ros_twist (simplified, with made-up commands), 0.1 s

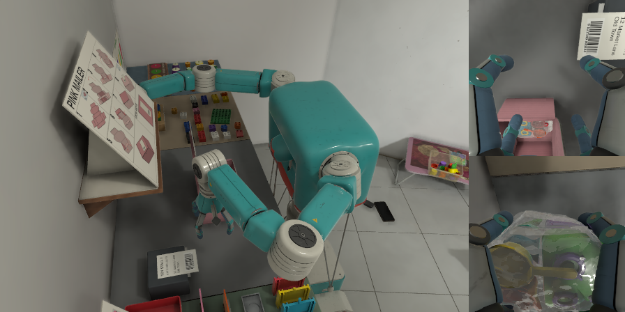R 634 -248 893, 7 5 -100, -68 73 -1, 99, tips 0 -57 123, 54 0 123, 0 55 123, -55 0 123. L 413 247 950, 0 1 -100, 71 71 1, 100, tips 0 56 123, 57 0 123, 0 -57 123, -57 0 123. Base. Camera 473 876 1721, -15 -75 -64, -98 19 0

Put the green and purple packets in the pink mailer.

right_twist: {linear: {x: 0.000, y: 0.000, z: 0.000}, angular: {x: 0.00, y: 0.00, z: 0.00}}
right_gripper: {position: 0.083}
right_thumb: {thumb_x: 0.000, thumb_y: 0.000, thumb_z: 0.000}
right_index: {index_x: 0.000, index_y: 0.000, index_z: 0.000}
right_middle: {middle_x: 0.000, middle_y: 0.000, middle_z: 0.000}
right_ring: {ring_x: 0.000, ring_y: 0.000, ring_z: 0.000}
left_twist: {linear: {x: 0.000, y: 0.000, z: 0.000}, angular: {x: 0.00, y: 0.00, z: 0.00}}
left_gripper: {position: 0.099}
left_thumb: {thumb_x: 0.000, thumb_y: 0.000, thumb_z: 0.000}
left_index: {index_x: 0.000, index_y: 0.000, index_z: 0.000}
left_middle: {middle_x: 0.000, middle_y: 0.000, middle_z: 0.000}
left_ring: {ring_x: 0.000, ring_y: 0.000, ring_z: 0.000}
cmd_vel: {linear: {x: 0.000, y: 0.000}, angular: {z: 0.00}}
